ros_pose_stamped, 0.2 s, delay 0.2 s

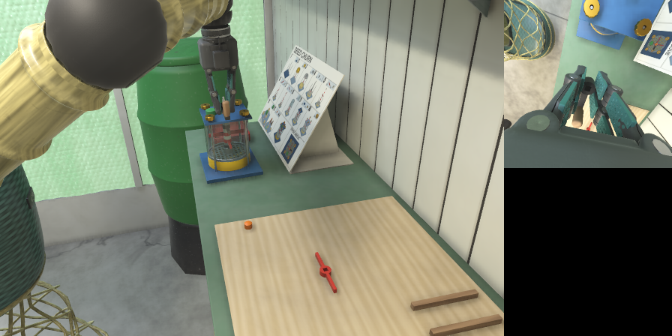R 663 -18 248, 1 1 -100, 99 -11 1, 18. Base. Camera 445 -900 555, 26 84 -47, 94 -33 -6
pose: {position: {x: 0.6632, y: -0.0178, z: 0.2475}, orientation: {x: -0.744, y: -0.668, z: -0.007, w: 0.002}}
gripper: {position: 0.0176}
base: {forward: 0.0000, left: 0.0000, turn_left: 0.000}

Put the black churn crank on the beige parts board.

pose: {position: {x: 0.6405, y: -0.1088, z: 0.1895}, orientation: {x: -0.744, y: -0.668, z: -0.002, w: 0.002}}
gripper: {position: 0.0005}
base: {forward: -0.0001, left: 0.0000, turn_left: 0.000}
